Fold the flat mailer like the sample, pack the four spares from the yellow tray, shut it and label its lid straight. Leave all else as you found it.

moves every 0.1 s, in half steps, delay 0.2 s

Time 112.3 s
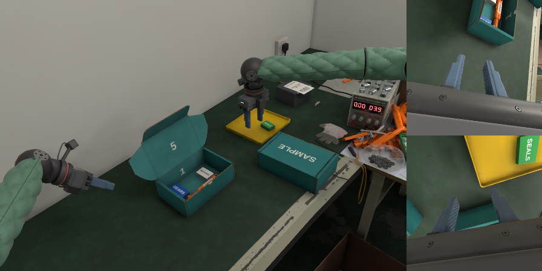C536 R534676506500600500578500563054e650608463 L415664421565570531568466435032e405612281

R584510580501508498500e524502495
R548504545e508504498
R515500513
hold
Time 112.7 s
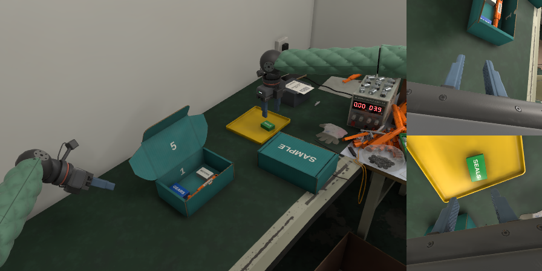C536 R552678525500600500581500558054e660608461 L415664421565570531568466435032e405612281

hold
R490532510500500500497
R481564521500500500496
R481576521
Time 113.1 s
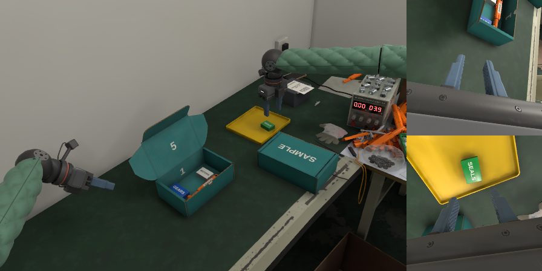C536 R551680526500600500581500558054e658609461 L415664421565570531568466435032e405612281

R487566515502500501497
R495556509e473520503
R500548500502498501497
R501526498
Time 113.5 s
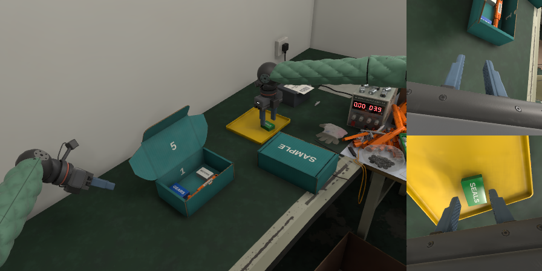C536 R548694530500600500581500558048e653614462 L415664421565570531568466435032e405612281

R501508498500500500497
hold
R499500497500500500497
hold
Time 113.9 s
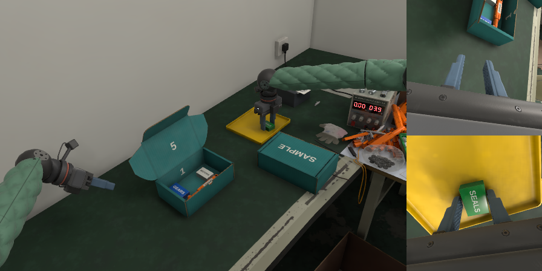C536 R548699530500600500581500559042e651616462 L415664421565570531568466435032e405612281

R501500498500500500497
R501498498
R501498498500500500497
hold
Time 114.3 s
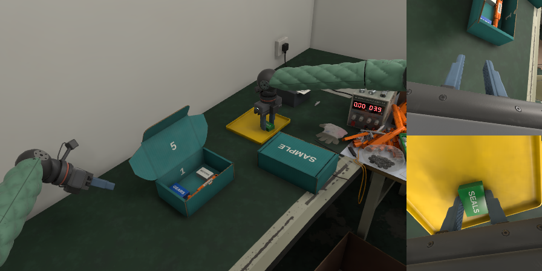C536 R548699530500600500581500559035e651616462 L415664421565570531568466435032e405612281

R501490498
R499442497
R497392494
R483378477e500456504
R463396452500496500500e494460503
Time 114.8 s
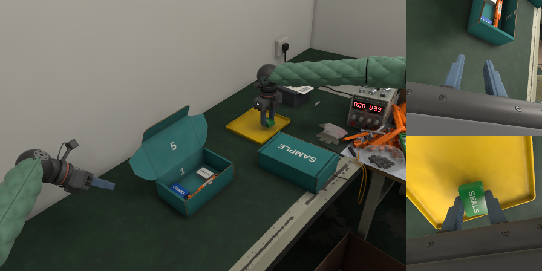C536 R548691530500600500581500559035e652615462 L415664421565570531568466435032e405612281

R440436423500494500500e478476506
R426478403500492500500
R416498393500490500500
R415502394500492500500e447504509
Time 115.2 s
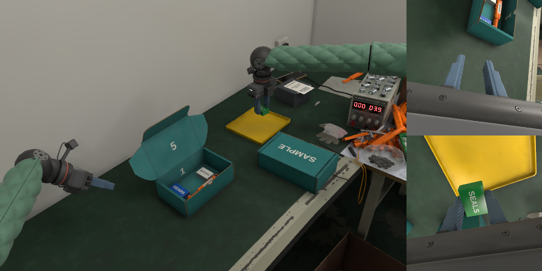C536 R538672517500600500579500561035e652606462 L415664421565570531568466435032e405612281

R419504396500492500500e442504509 Le503502506
R413502393500492500500e432508507
R408504399500494500500e425508506
R405508407498494499500e415510505
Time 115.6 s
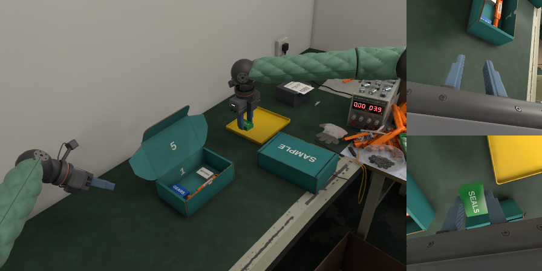C536 R518673492500600501574500567035e640607464 L415663421565570531568466435032e405612281

R400506413498494499500e402508502
R392504414499496502500e395510498
R393508417499496502500e391516493
R395508418500496500500e391510489
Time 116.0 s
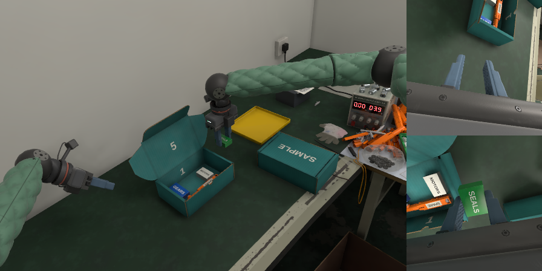C536 R495674473500600500572500570035e621609464 L415664421565570531568466435032e405612281

R397506419500496500500e392508485
R403506424e396510480
R443504454
hold
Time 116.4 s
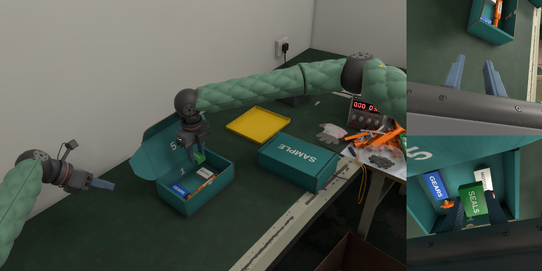C536 R473676455501600500570500572035e598610461 L415664421565570531568466435032e405612281

R504500500
hold
hold
hold
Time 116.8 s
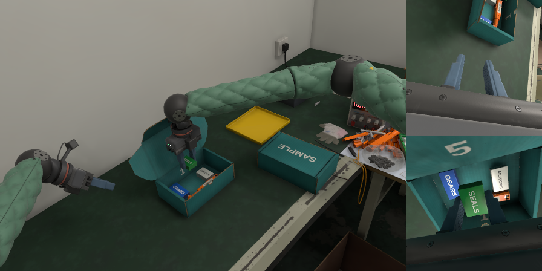C536 R470676453500600500570500572035e596610461 L415664421565570531568466435032e405612281

hold
R505500503
hold
hold
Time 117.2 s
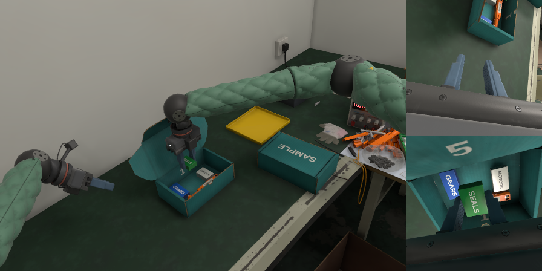C536 R471676453500600500570500572035e596610461 L415664421565570531568466435032e405612281

hold
R503538499
R503574499
R503588499
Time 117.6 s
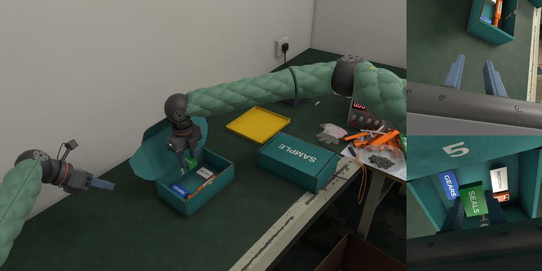C536 R471679454500600500570500572035e596612461 L415664421565570531568466435032e405612281

R504582500e492538493
R505564498
R503544499502498501509
R501524498
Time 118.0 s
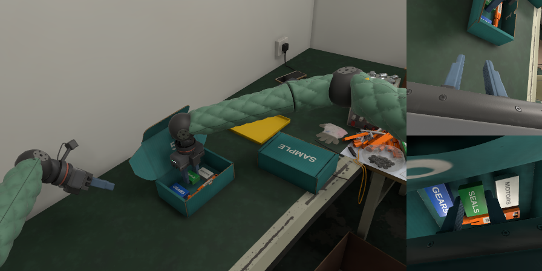C536 R471695454501600500570500572035e595619460 L415664421565570531568466435032e405612281

hold
hold
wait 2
R503464499
R503426499
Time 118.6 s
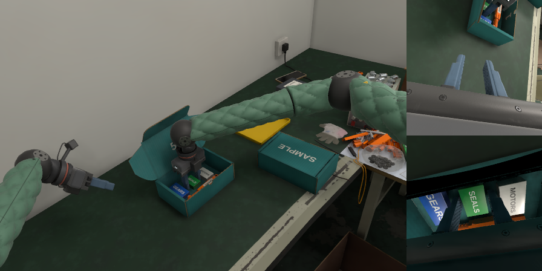C536 R471699454500600500569500572044e595622459 L415664421565570531568466435032e405612281

R502396501e503452506
R509386505499494502460e509448508
R532404525499472506460e541460512
R555434545497450510460e570478514 L503500502
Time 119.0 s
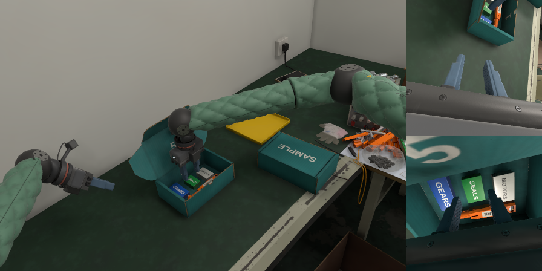C536 R471682454500600501569500573044e598612461 L415664421565570531568466435032e405612281

R570466558497440514469e589494513 L517500514
R574482560497436514500e591502510 L528500527
R577490562497434514500e588506506 L534500533498500499500
R575490558497434514500 L535500536
